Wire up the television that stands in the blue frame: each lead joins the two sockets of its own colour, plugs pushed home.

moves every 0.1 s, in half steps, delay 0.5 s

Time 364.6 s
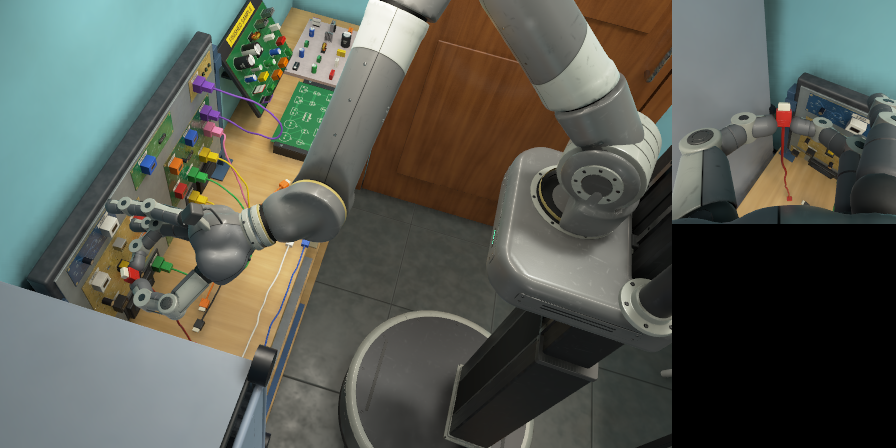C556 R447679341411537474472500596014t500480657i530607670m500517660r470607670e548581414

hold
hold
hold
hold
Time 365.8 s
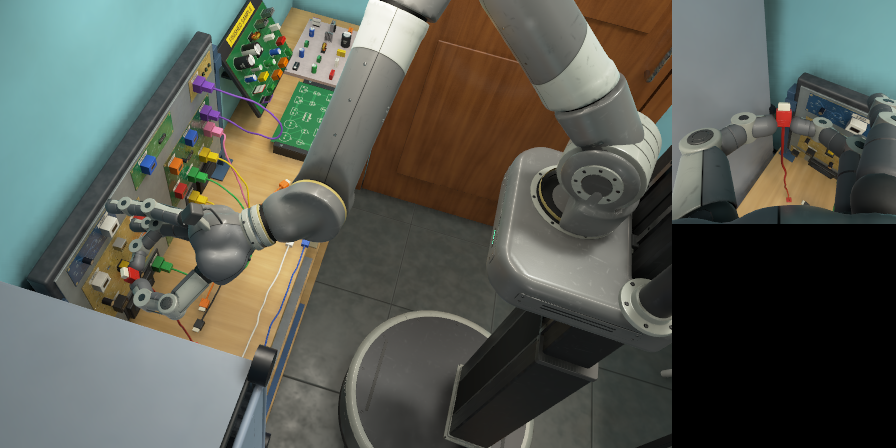C556 R447679341411537474472500596014t500480657i530607670m500517660r470607670e548581414

hold
hold
hold
R502514512501506502500
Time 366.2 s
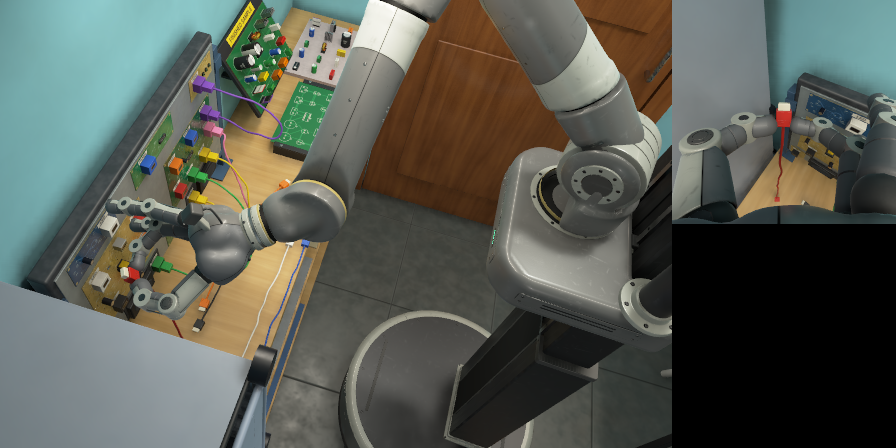C556 R447679341411537474472500596014t500480657i530607670m500517660r470607670e548581414

R503532526499516504500
R506548538498524507500
R508560546499528509500
R520562544499532509500t500503499i500498501m500495497r500498501
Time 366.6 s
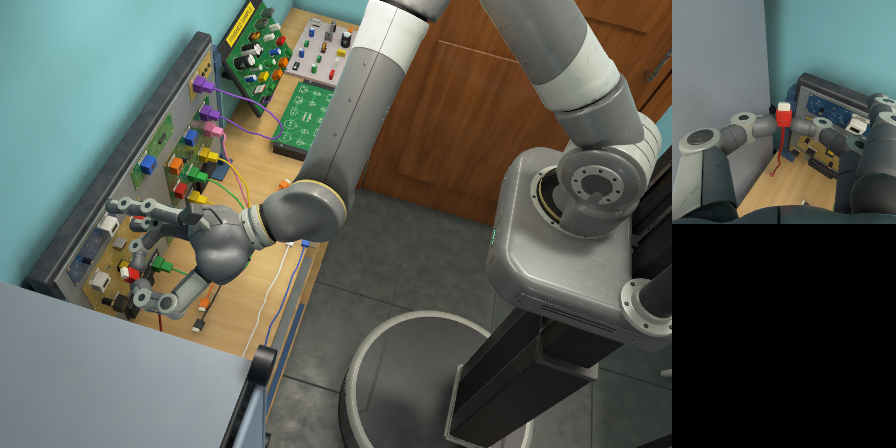C556 R447679341411537474472500596014t500480657i530607670m500517660r470607670e548581414

R531562533496532508500i500497502m500494497r500496502
R536556510494534507500t500504499i500495503m500493497r500493504
R534552494493536505500t500504498i500494503m500493497r500492504
R525554487491542503500t500505498m500492496r500493504
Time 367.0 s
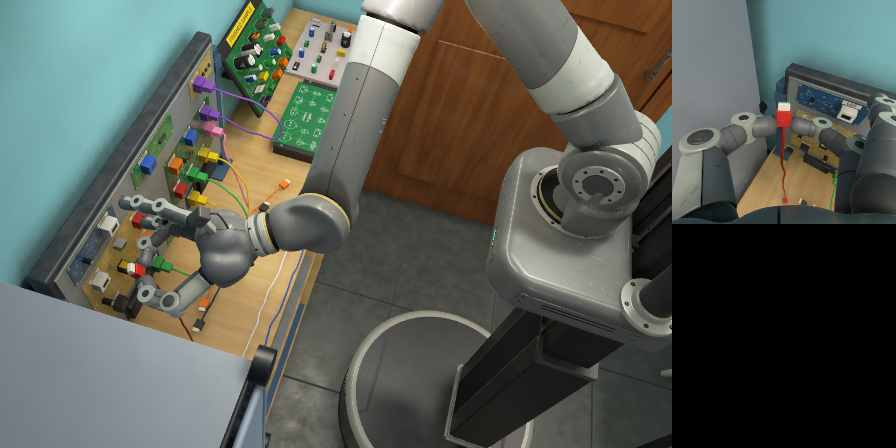C556 R448685346408535483482500598014t500480657i530607670m500517660r470607670e543586414

R517558487489546506500i500496502r500495502
R508566497493548511500i500495502
R497572510498548518500i500495502r500498501
R488576532508542521500e475614432
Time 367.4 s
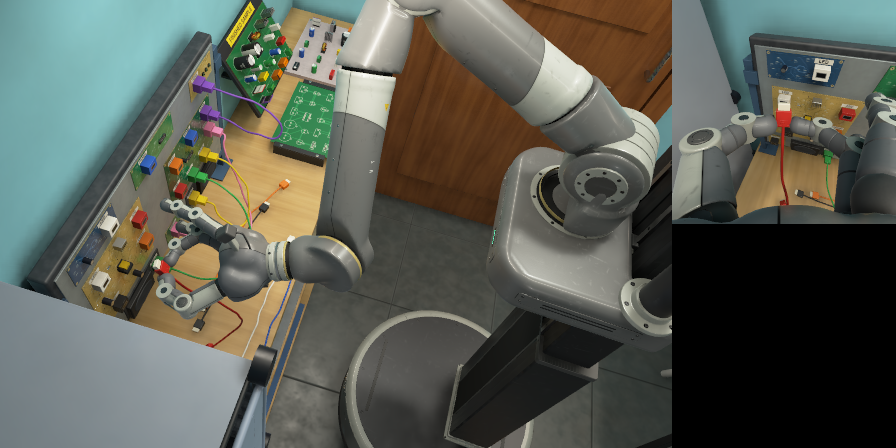C556 R454698354405530505506503600013t500480658i530604672m500517660r470603672e532603413

R478574555517534524500
R465564574526522525500t500504498m500493497r500499500
R457552582532512523500m500492496e503582478
R449538581530506519500e505568492
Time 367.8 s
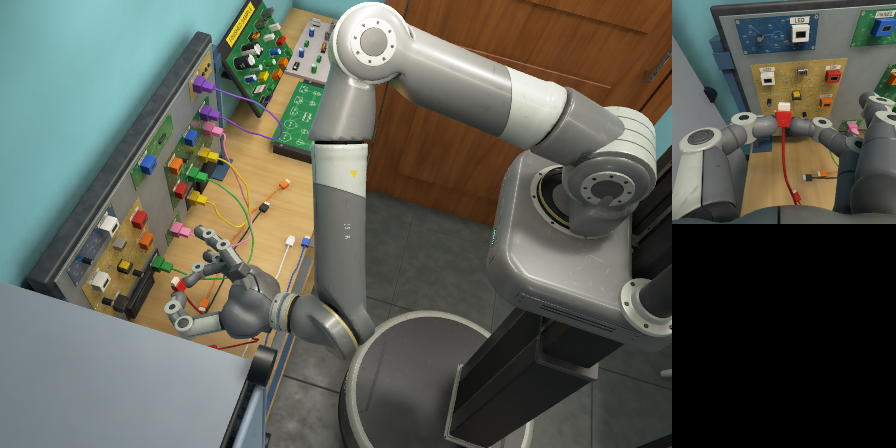C556 R458709352409528530534510594013t500480658i530599674m500516660r470596675e521625401

R445526571524504514500e506552493
R450512550516502509500t500505498e504530492
R458504530508500505500e502514493
R475500513e500506500
